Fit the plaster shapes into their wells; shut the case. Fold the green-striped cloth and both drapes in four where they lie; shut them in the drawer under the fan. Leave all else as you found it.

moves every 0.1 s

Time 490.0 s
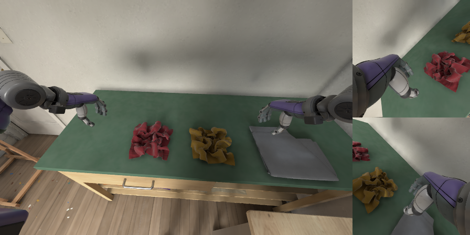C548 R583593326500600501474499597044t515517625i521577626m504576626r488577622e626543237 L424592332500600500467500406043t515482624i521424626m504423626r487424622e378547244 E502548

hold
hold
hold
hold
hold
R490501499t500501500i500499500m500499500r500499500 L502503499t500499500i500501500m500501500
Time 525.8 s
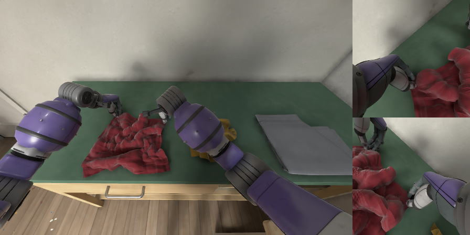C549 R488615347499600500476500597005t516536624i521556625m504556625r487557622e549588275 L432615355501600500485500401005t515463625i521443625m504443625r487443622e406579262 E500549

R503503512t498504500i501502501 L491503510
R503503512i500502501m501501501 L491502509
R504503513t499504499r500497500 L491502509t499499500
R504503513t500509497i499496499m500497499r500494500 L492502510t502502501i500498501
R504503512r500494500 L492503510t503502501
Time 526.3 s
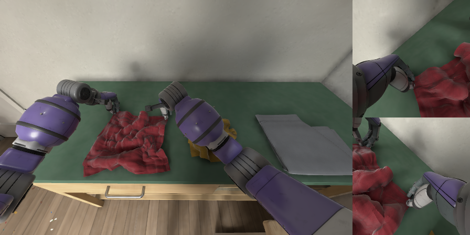C549 R490615352499600499476501597004t515537624i521557625m505556625r487555622e548585278 L428615360501600500484500401002t513462624i521445625m504444625r487443622e407578265 E500549

R504503512t500505498i499498499 L491503510t502501501i500497501
R503502513t500501500m500499500 L491503509t500499500
R503502513i500501500 L491504510t497497499i500500499
R502503513t500500501m500500501 L491503510t496496499i500501500
R502503512t499500500i500501501 L491503510
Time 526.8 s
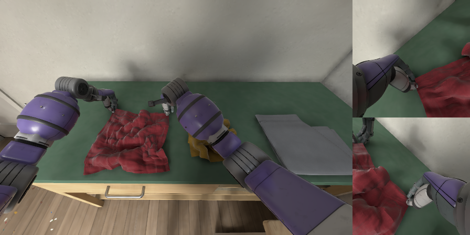C549 R491615358499600500476500597002t516537625i521555624m504554625r487551622e547583281 L424615364501600500485500401007t518466625i521443625m504443625r487443622e408576268 E500549

R503504512t499500500i500501501m500502501r500502500 L491503510t495495499
R504504513t498501499i500501501m500502500r500506500 L491503510
R504503513t497503499 L491503510
R504503512t497505498 L492503509t496497499
R504503512t496506498 L492503509
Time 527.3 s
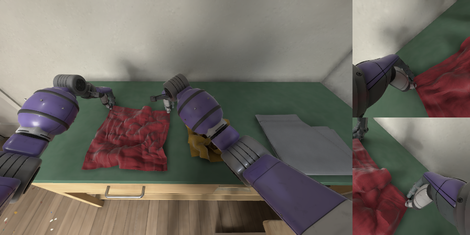C549 R492615364499600499476501597009t516533625i521556626m504556625r487557622e545580283 L420615369501600500485500401005t516463625i521443626m504443625r487443622e410574272 E500549

R503503511t497506498 L492503509
R502503511t497505498 L492503509
R502503510t498505499i500501500 L493503508t497497499
R503503510 L493503507t497498498
R502503509t500503499i500503500 L493503507
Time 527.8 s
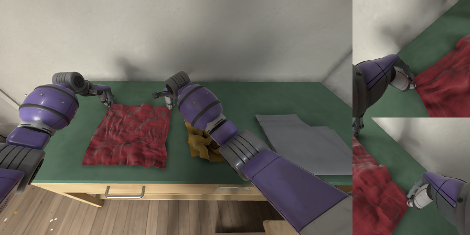C549 R493615368500600499476500597004t514537624i521556625m504556625r487557622e544577286 L417615372501600500485500401003t514462624i521444626m504443625r487443622e412571275 E500549

R502503509t500503499 L494503507
R503503508 L494502507t501501501
R503503508t500504499i501500500 L495502506t502502501i500497500
R502503507 L495503505
R501503505i500499500 L497503504t502501501i500497501
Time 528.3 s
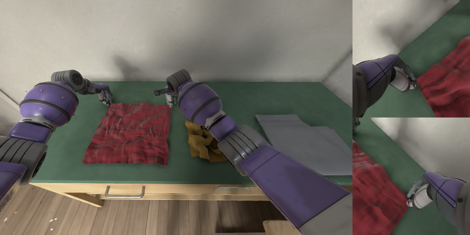C549 R494615372500600499476501597005t515537624i521557625m504556625r487557622e543574287 L415615375501600500484500401004t515463624i521443625m504444625r487443622e413569278 E500549

hold
Li500501500
Rt500503499 Lt499499500
Rt500502500i500502500m500502500r500502500 Li500500499m500499500r500499500
R500500501t500501500 L500502500t498500500i500498500m500498500r500498500
R500496500 L500498500t498500499i500499500m500499500r500499500
R499492499t500496500i500504500m500504500r500504500 L501494499t498504499i500496500m500496500r500496500
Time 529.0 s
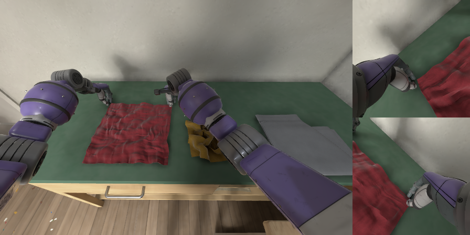C549 R494614372500600499476501597006t515538624i521558625m504558625r487559622e543574287 L415614375500600500485500401007t515464625i521442625m504442625r487442622e413569278 E500549

R498488497501501500500t500498500i500501500m500501500r500501500 L502489497t500501499i500499500m500499500r500499500
R497489495501503500500t500492500i500505500m500506500r500505500 L504490495500499500500t500506500i500494500m500494500r500494500
R496495494500505500500t500498500i500501500m500501500r500501500e500500500 L507493493500498500500t501502500i500498500m500498500r500498500
R495498494500507500500t500493500i500506500m500506500r500506500e500499501 L510497492500496500500t501507500i500493500m500493500r500493500
R495499494500507500500t500498500i500501500m500501500r500501500e500499501 L510499491500495500500t501502500i500499500m500499500r500499500
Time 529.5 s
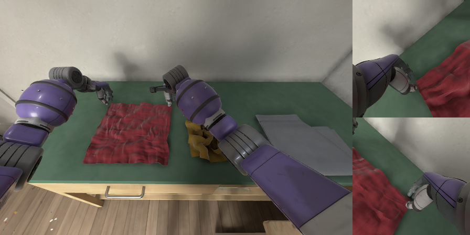C549 R493610370500600500483500599016t515532624i521563625m504563625r487563622e543574287 L418610372500600500488500401017t515469624i521437625m504437625r487436622e411570275 E500549

R495499494500507500500t500493500i500506500m500506500r500506500e499500501 L511499490500496500500t500506500i500494500m500494500r500494500
R495499494500507500500t500499500i500501500m500501500r500501500e499499501 L511499490500496500500t500501500i500499500m500499500r500499500
R495499494500507500500t500494500i500506500m500506500r500506500e499499501 L511499490500495500500t500507500i500493500m500493500r500493500
R495500493500507500500t501499500i500502500m500501500r500501500e498499501 L511499491500495500500t500502500i500499500m500499500r500499500
R496501494500506500500t501493500i500506500m500506500r500506500e498499501 L510501491500496500500t500507500i500494500m500494500r500494500
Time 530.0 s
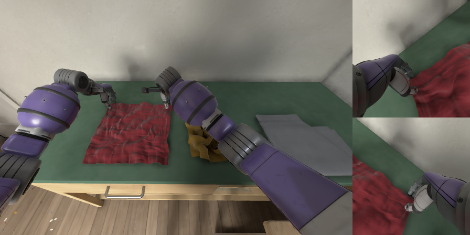C549 R490609366500600501496499600029t515525624i521569625m504569625r487569622e543574287 L423610367500600500496500400030t515476624i521430625m504430625r487430622e410574270 E500549

R497501495500505500500t500492500i500507500m500507500r500508500e499498501 L507502494t500507500i500493500m500493500r500493500
R498503497m500507500e500497502 L504503496499499500500
R499504499i500504500e502497502 L502504498
R500504500e502498502 Lm500499500
L500502500500500500500
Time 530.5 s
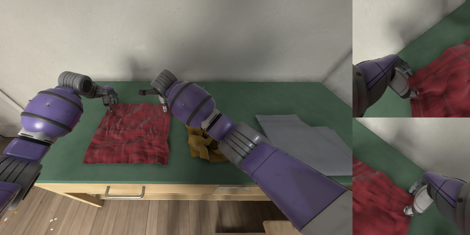C549 R489611365500600501500499600044t515518624i521576625m504576625r487577622e543573288 L425611365500600500499500400044t515483624i521424625m504423625r487423622e410576269 E500549

R500500500500500500500
hold
hold
R499501500 L501501500
R499503500 L501503500
R500504500 L500504500
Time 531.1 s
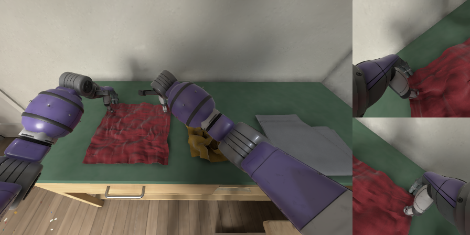C549 R489612365500600501500499600044t515517624i521576625m504576625r487577622e543573288 L425612365500600500499500400044t515483624i521424625m504423625r487423622e410576269 E500549

R500504500 L499504500
R500504500 L500504500
R500504499 L500504500
R501504499 L500504500
R501504500 L500504500
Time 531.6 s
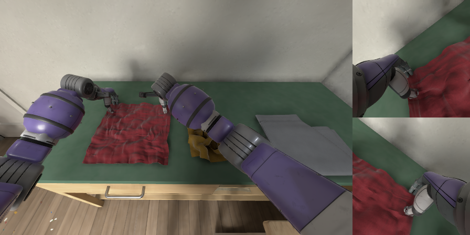C549 R489614365500600501500499600044t515517624i521576625m504576625r487577622e543573287 L425614365500600500499500400044t515483624i521423625m504423625r487423622e410577269 E500549

R500504500 L500504500
R499504500 L500504500
R500503500 L500503500
R500504500 L500504500
R500505500
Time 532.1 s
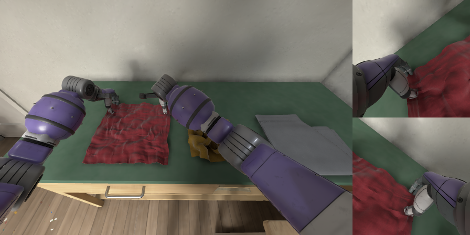C549 R489615365500600501500499600044t514517624i521576625m504576625r487577622e543574287 L425615366500600501499501400044t515483624i521424625m504424625r487423622e411577269 E500549

Rt501500500 L499504499
L499505500
Rt501502500m500499500r500498500 Lt500499501m500501501r500502500
Rt501506500i500498500r500494500 L500505499t500494500i500502500m500501500r500506500
R500504499t501515498i500493499m500496499 L500505498t501484497i500508499m500504499
R500504498t502525495i500487498m500493499 L499505497t502472493i499515497m500508498
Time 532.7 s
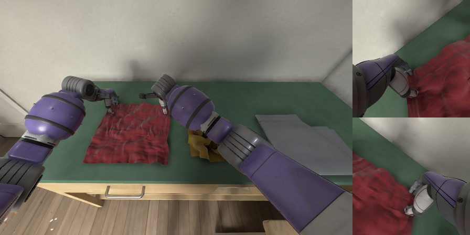C549 R489615365500600501500499600038t514521624i521572625m504574625r487572622e543574288 L425615365500600501499501400035t515475623i521427625m504424625r487428622e411577269 E500549

R501504498t504533490i499483496m501490498r500498500 L499504497t503467490i499517496m500511498r500502500
R501503499t504529490i499485496m501491498r500496500 L499504497i499517496m500510498r500503500
R501503497t501513496i500491498m500490499r500494500 L500503496t501490497m500508499r500506500
R500503496t500501501i500496500r500493500 L500503496t500499501i500506500m500507500r500507500
R500503496t499495504i500498501r500494500 L500503496t500504503i500503500m500503501r500506500
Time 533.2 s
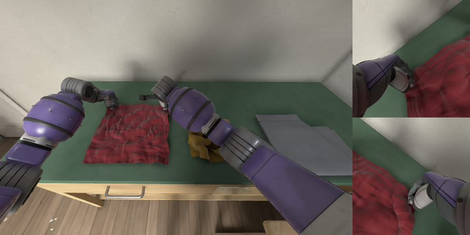C549 R489615364500600501500499600000t517549617i521558623m504564623r487565622e544575287 L425615364500600501499501400000t517453618i520440623m504436623r487435622e410578267 E500549

R500503497t498478507i500508503m500503502r500501499 L500504497m500503501r500505500
R500504497t498481507m500504503r500501499 L500505496t499506503i501502500r500504500
R500504496i501505502m500501502 L500505496t499506503i501500501m500502501r500503500
R500505497t499495502i501505502m500502502r500499500 L499505496r500502500
R500506497t500498501i500502501m500500501r500496500 L499506496t500497499i500503499m501505499r500502500
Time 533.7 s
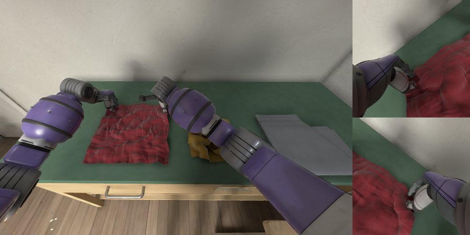C549 R489615363500600502500498600016t515534623i521563625m504565625r487565621e544576286 L425615363500600501499501400007t516460622i521440624m504435625r487440622e409578266 E500549

R500505496t501510497i500495499m500497499r500495500 L499506495t501492498i500506499m501506499
R500505495t502521492i499489496m500493497 L500506495t499507503i500498502m500499501r500499500
Rt503528488i499483494m500490497 L500505495t499503502i500498501m500501500r500499500
R500505495t502520490m500493497r500499500 L500505495t501491497i499506498m500505499r500501500
Rt498483506i501506502m500504502r500500501 L499506495t503475488i499514494m500511497
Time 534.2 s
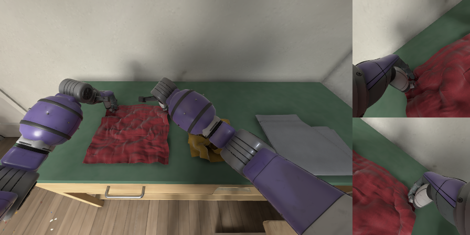C549 R489615361499600502501498600000t516552617i520560624m504557622r487561621e545576286 L425615362500600501499501400001t516455621i521444623m504435625r487441622e409578265 E500549

R500504496t499485507m500501503r500496500 L499505495t503476488
R501504496t499488507r500495500 L500505495i500512495r500502500
R500504497t500498502m500497501r500494500 Lt503485492m501509497
R500505497t500503501m500501500r500495500
Rt500504500r500495500 Lt503485493i499513495r500501500
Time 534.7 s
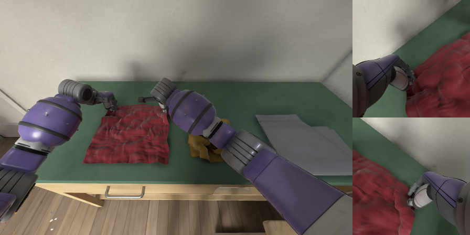C549 R489615360500600502500498600008t515540624i521565625m504562625r487554622e545577285 L425615361500600501499501400000t515449618i522444624m504439624r487443622e408579264 E500549

Rr500494500 L500505497
Rt500504500r500495500 Lt503486493i498513495m500509497r500501500
R501504500t500504500r500495500 Lt503486492i498514494m500510496r500501500
hold
Rt500504500 Lr500501500
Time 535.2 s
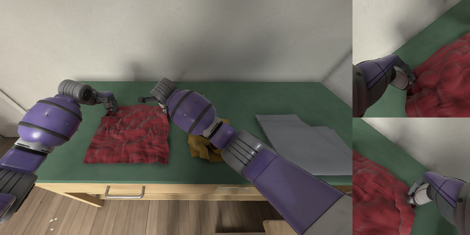C549 R489615360499600501500499600006t515544625i521566625m504562625r487547622e545577285 L425615361500600501499501400000t515448619i521444624m503440624r487445622e408579264 E500549

Rt501510496i499494498m500497499r500511500 Lt504486492m501509497
R501504501t503521490i499487496m501493498 Lm501508497
Rt505534482i499480493m501489496r500508500 Li498515494
Rt504526486 L499506499t504485492
L499505499
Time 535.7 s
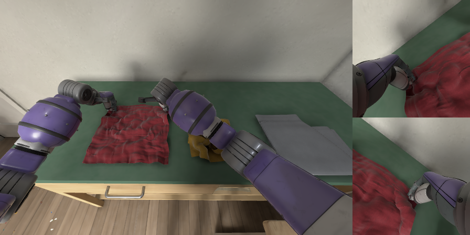C549 R489615360500600501500499600000t514555621i521560624m504558624r487557622e545577285 L425615361500600501499501400000t514448619i520444624m504441624r487445622e408579264 E500549

R500500501t501492503i500501501m500500501r500496500 L500501500500500500500m501508497r500501500
Rt500493503i500498501m500498501r500494500
Rm500497501 L499501501i500516494
R500501500t500498501i500497500m500496500r500494500
Ri500495500m500495500r500495500 Li500516493
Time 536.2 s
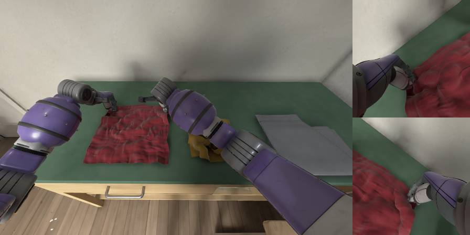C549 R489615360500600501501499600000t515547624i521559625m504556625r487549622e545577285 L425615361500600501499501400000t514448619i522445625m504442625r487446622e408579264 E500549

Rm500495500 Lt504484491m501509496r500501500
Ri500495500m500495500
Ri499493499m500499499
Ri499493499
Ri499493499m500500499
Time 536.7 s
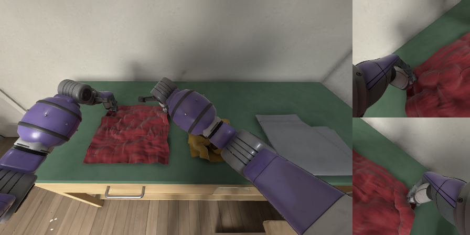C549 R489614360500600501500499600000t514545625i521555627m504554625r487547622e545577285 L425615361500600501499501400000t515448619i524447624m505442625r487447622e408579264 E500549

Ri500492498
Rt501495500i500498499r500507500
R500501500t500490500i500505499m500503500r500510500 L500500500499500500500
R499499499499500500500t501496499i499500499m500499500r500506500 L500499500
R500496499t501492499i499504498m500504500r500507500 L500497501499500500500
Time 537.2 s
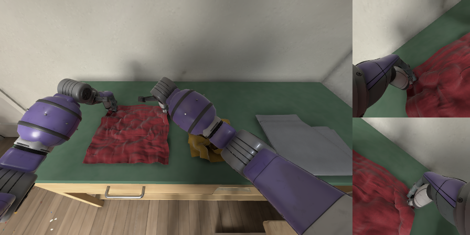C549 R489614360500600500501500600001t515539624i521556626m504555625r487555622e545577285 L425614360500600500499500400000t515447619i524447624m505442625r487447622e408578264 E500549

R500493500t500496499i500501499m500502500r500503500 L501496500
R500492501t500493500i500506500m500507500r500507500 L501495500
R500492500t500497501i500504501m500504500r500504500 L500494500
R500492500t500494501i500506501m500506500r500507500 L499493500
R500493500t500497500r500504500 L500494500
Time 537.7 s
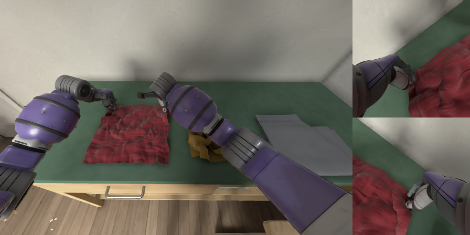C549 R489610360500600500501500600016t515531625i521562626m504562625r487563622e545576286 L425612360500600500499500400000t515447619i524447624m505442625r487447622e408577265 E500549

R500494500t500494500i500506500m500506500r500506500 L500495500
R500495500t500498500i500502500m500502500r501501500 L500496500
R500497500t500495500i500505500m500505500r501505500 L500496500
R500498500t500496500r500504500
hold
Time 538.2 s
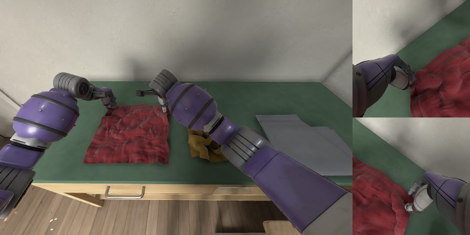C549 R489608360500600500501500600028t515525624i521569626m504568625r488569622e545575287 L426610360500600500499500400000t515447619i524447624m505442625r487447622e407577265 E500549

hold
hold
R500501500499500499500 L500500500
R499501499t500498500i500502500m500502500r500501500
R499501499t500495500i500505500m500505500r500505500
R499502499t500498500i500501500m500502500r500501500
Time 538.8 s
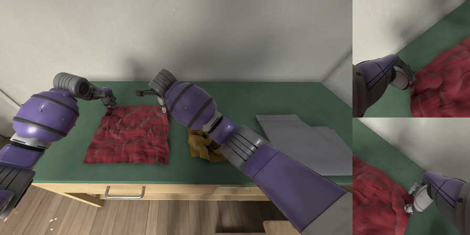C549 R489608360501600499501501600035t515522624i521572626m504572625r487573622e545575287 L426610360500600500499500400000t515447619i524447624m505442625r487447622e407577265 E500549

R500502500t500494500i500506500m500506500r500506500
R500502500500501500500t500498500i500501500m500501500r500501500
R500502500t500493500i500507500m500507500r500507500
R500503500t500499500i500501500m500501500r500501500
R500503500t500494500i500506500m500506500r500506500
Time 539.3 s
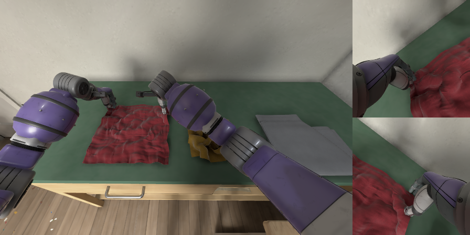C549 R489610360501600499501501600046t515517625i521577626m504577625r487578622e545575287 L426610360500600500499500400000t515447619i524447624m505442625r487447622e407577265 E500549

R500504500
R500505500
R500505499
hold
R500501500
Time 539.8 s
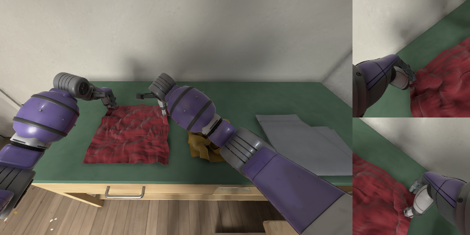C549 R489611360501600499501501600054t514513624i521581626m504581625r487581622e544576286 L426610360500600500499500400000t515447619i524447624m505442625r487447622e407577265 E500549

hold
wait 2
R500502500
R500504500
R500505500
R500504500
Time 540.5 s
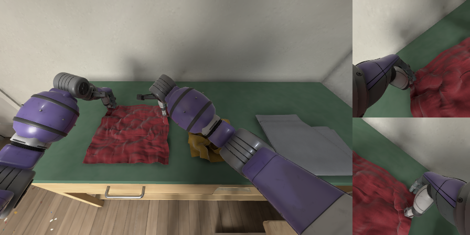C549 R489613360501600499501501600054t514513624i521581626m504581625r487581622e544576286 L426610360500600500499500400000t515447619i524447624m505442625r487447622e407577265 E500549

R500504500
R500505500
R500505500
R500505500
R500505500
